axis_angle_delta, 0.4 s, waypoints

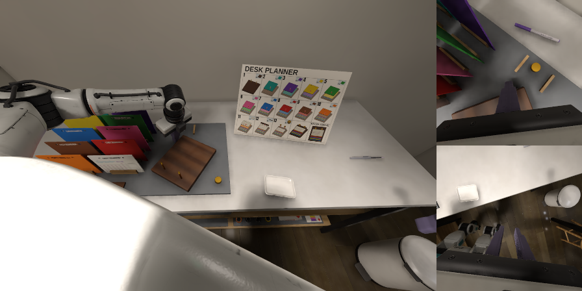R 350 -319 1031, 0 0 -100, 0 -100 0, 30. L 466 387 830, 9 28 -95, 96 -30 0, 0. Base. Head 24 52. Camera 139 31 1343, 57 25 -78, 41 -91 0

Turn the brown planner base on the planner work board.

right position: 0.0 0.0 0.0
left position: 0.4 0.3 7.4; rotation: -0.69 0.17 0.70 3.3
base: 0.0 0.0 0.0
